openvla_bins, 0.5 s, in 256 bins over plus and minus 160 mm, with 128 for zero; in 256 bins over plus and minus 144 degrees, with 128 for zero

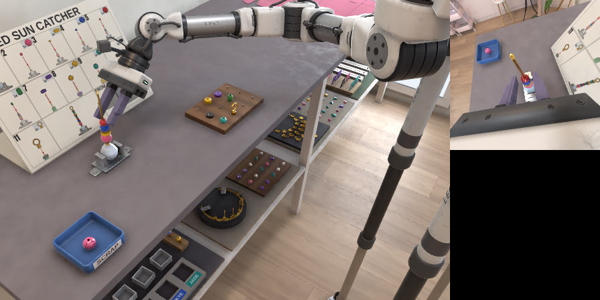R -267 -75 953, -45 89 -3, -81 -39 44, 30. Camera 696, 3 -76 -65

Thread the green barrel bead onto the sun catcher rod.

179 93 169 128 128 128 70
